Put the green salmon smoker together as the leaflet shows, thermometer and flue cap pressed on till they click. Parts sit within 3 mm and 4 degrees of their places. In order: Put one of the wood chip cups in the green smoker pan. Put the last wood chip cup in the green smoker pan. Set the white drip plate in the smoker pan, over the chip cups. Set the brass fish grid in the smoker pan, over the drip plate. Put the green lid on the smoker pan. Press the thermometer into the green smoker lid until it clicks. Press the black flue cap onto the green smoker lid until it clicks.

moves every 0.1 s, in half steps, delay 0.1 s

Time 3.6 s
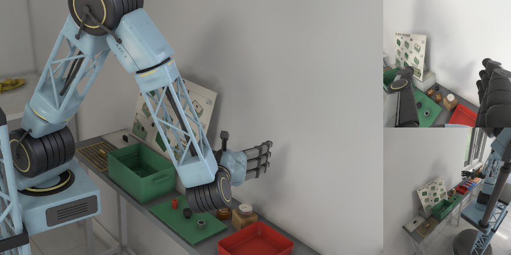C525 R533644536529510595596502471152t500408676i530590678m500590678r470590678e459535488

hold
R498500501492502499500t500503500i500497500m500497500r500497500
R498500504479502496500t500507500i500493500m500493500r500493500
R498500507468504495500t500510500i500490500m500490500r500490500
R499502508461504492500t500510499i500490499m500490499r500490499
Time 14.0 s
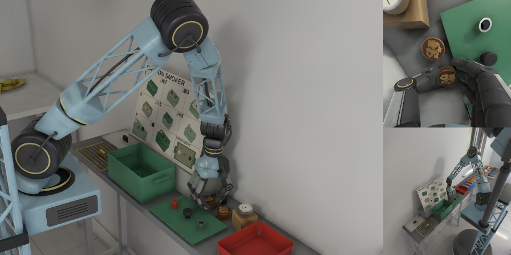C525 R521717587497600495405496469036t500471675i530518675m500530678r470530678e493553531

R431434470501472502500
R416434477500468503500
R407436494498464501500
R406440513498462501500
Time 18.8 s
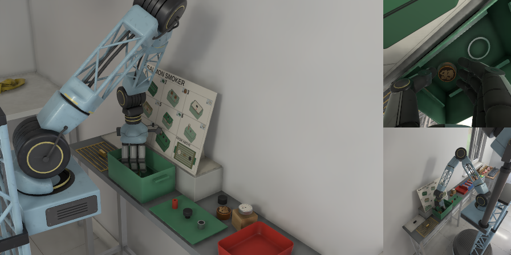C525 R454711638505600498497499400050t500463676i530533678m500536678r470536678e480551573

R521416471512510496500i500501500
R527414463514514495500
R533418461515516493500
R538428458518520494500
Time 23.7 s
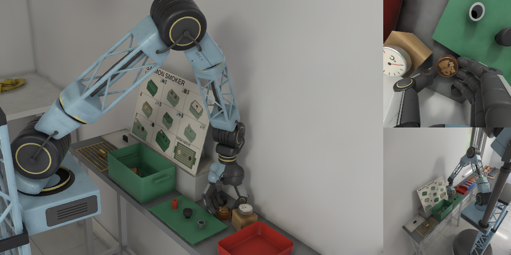C525 R534720580502600499408502539040t500467676i530530679m500530678r470527678e493553534

Rt500521493i500488497m500489497r500491498
Rm500489497r500493498
Rt500519494i500487497m500487497r500495499
Ri500486496
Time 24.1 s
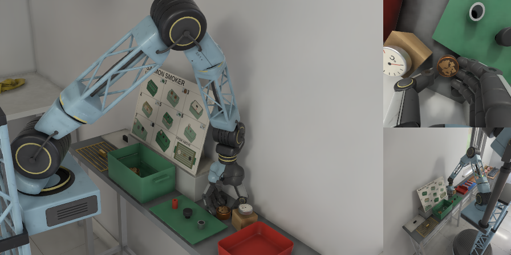C525 R535720580502600499408502539036t500471675i530530679m500529678r470520676e493553534

hold
hold
R496482501
R488460501
R464436500502498503500
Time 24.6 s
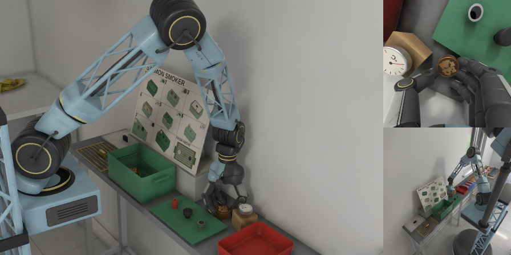C525 R534718581502600499408502539035t500471675i530530679m500530678r470518676e493553533

R439424500502496506500
R420422501501494504500
R409426510500492503500
R400434522500492503500
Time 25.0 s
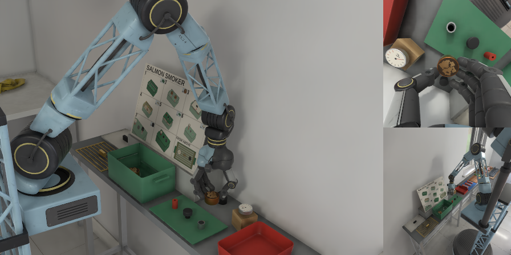C525 R522704581500600500407500536035t500471675i530530679m500530679r470517676e481542529

R401442532500492503500
R402454546500494503500
R404464562501494502500
R408472574501494502500
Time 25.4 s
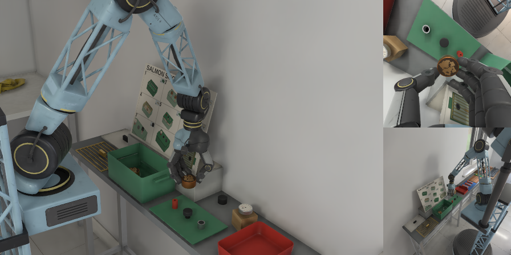C525 R502693588499600499405500531035t500471675i530530679m500530679r470517676e466531531

R409478578501492502500
R410484583500492503500
R413488583500494503500
R415494586501494502500
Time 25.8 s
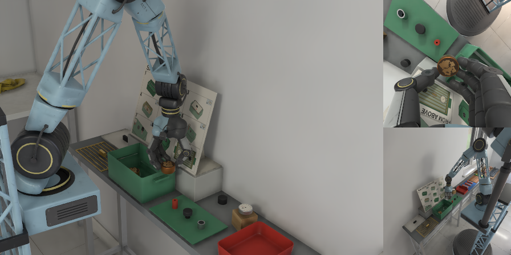C525 R484689604499600499404500527035t500471675i530530679m500530679r470517676e457527539

R419502581500494500500
R435516563
R458528543
R482524519501498502500
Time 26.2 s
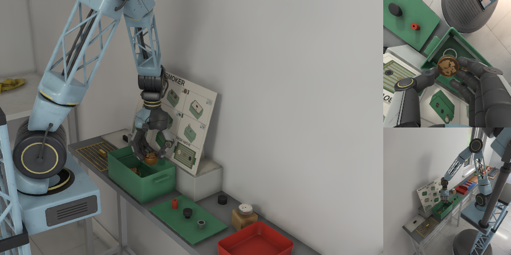C525 R470690618500600499403500524035t500471675i530530679m500530679r470517676e455528550

hold
R499500498t500517495i500485496m500486496
hold
hold
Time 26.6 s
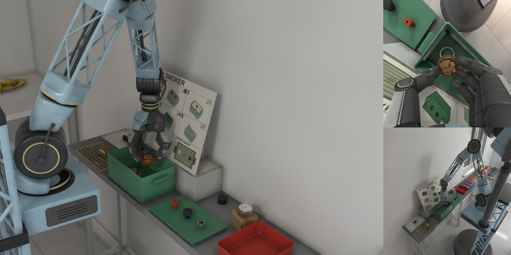C525 R468692620499600499403499523035t500471675i530530679m500530679r470517676e457530553

R502526499
R502552499500500497500
R501574502
R500578503
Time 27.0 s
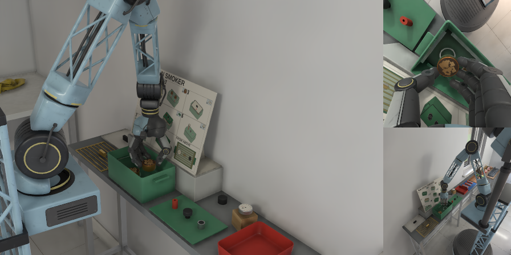C525 R468699620500600499403500523035t500471676i530530679m500529678r470517676e460532556

R499578498
R502574499
R500558500
R500540500
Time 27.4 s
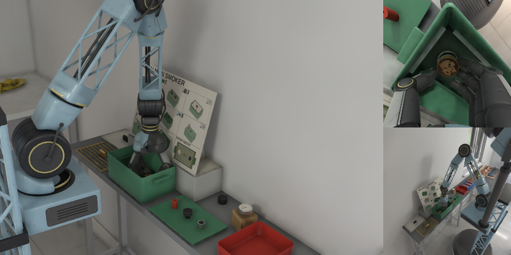C525 R468715620500600499403500523035t500471676i530530679m500529678r470517676e466540569

R500520500
hold
hold
hold
R500502500t500513496i500489497m500489497
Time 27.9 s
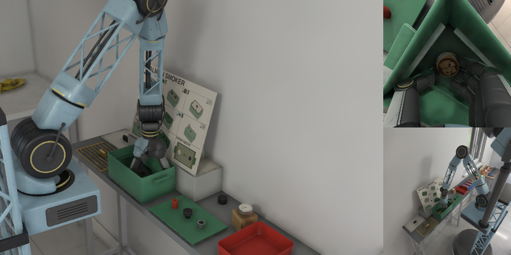C525 R468719620500600499403500523035t500471676i530530679m500529678r470517676e468543575

Rt500504499i500496499m500496499
R500504500t500499500i500501500m500501500
Rr500501500
Ri500501500m500501500r500502500
Rt500500499i500502500m500502500
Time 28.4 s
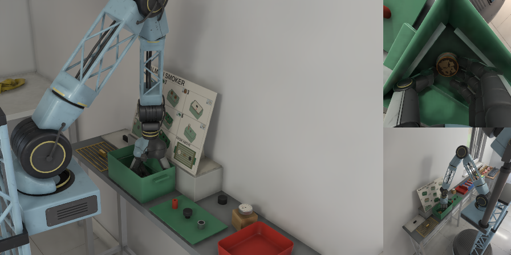C525 R468719620500600499403500523038t500468676i530531678m500530678r470518676e468543575

Rt500498499i500504500m500504500r500504500
R499494498t500494500i500507500m500508501r500510501
R499476498t500494500i500505500m500509501r500513502
R499458498t500497501i500501500m500504501
R500446500t500497500i500501500m500502500r500509501
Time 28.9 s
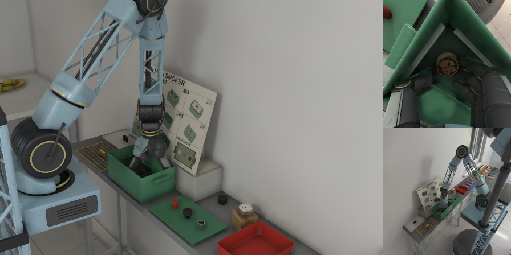C525 R468717620500600499403500523049t500464676i530537678m500536678r470527677e467542573

R493440508503502498500i500500499m500500499
R484434522508506497500i500500499
R468430537512512496500i500499500m500499500
R456430554518516496500r500501500
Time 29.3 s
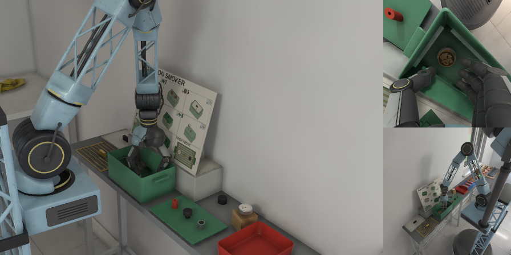C525 R467705622502600502403501524052t500461676i530537678m500537678r470535678e461535565

R448436566522518496500
R441448577522518496500
R437462582520518497500e445482515
R435476586520518500500e468496525
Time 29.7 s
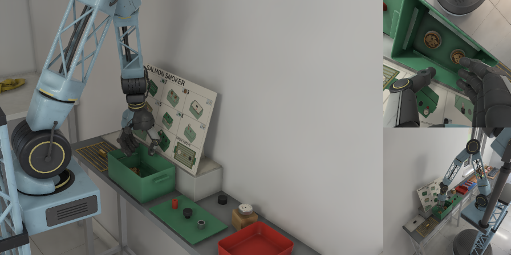C525 R457693634506599514407501536052t500461676i530536678m500537678r470536678e446527562

R434486587518516501500e485506532
R432494588515516503500e496514544
R435502589512516503500e503520553
R440512585511518504500e511528560
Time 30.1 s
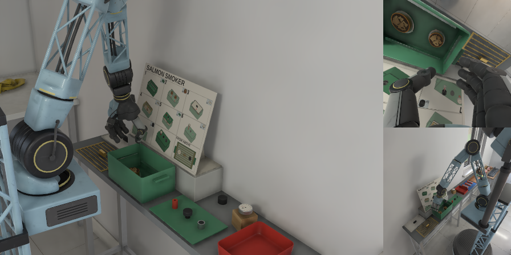C525 R444689652508596525412496546052t500461676i530536678m500536678r470536678e441527568

R440520582508516504500e503532569
R442528585506516505500e493536579
R443532590506516505500e485538588
R450538592504518505500e490546591
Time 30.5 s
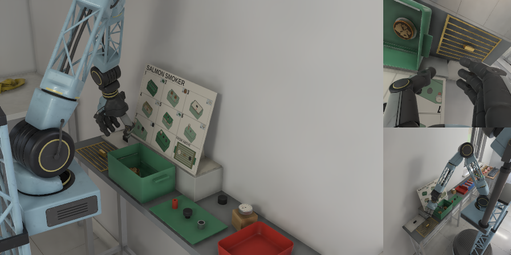C525 R432693669509595529418491556052t500461676i530536678m500536678r470536678e442534582

R461540596499518506500e497556591
R473544599495516504500e510568588
R492546600492516503500
R512550597491516505500
